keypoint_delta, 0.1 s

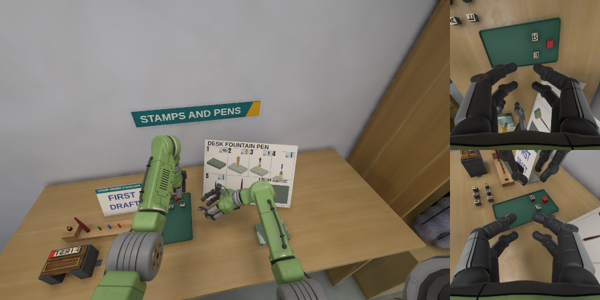R -80 673 426, -81 57 16, 19 0 98, 25, tips 18 -21 147, 18 20 147, -18 21 147, -18 -21 147. L -193 645 464, 0 100 0, -2 0 100, 26, tips 18 21 147, 18 -21 146, -18 -20 146, -18 21 146. Base. Camera 800, 0 66 75, 100 0 0

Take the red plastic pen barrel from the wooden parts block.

R499500499499500497501500505t500500500i500501500m500500500r500500500 L499500499500500506500500497t500500500i500500500m500500500r500500500 B502558516
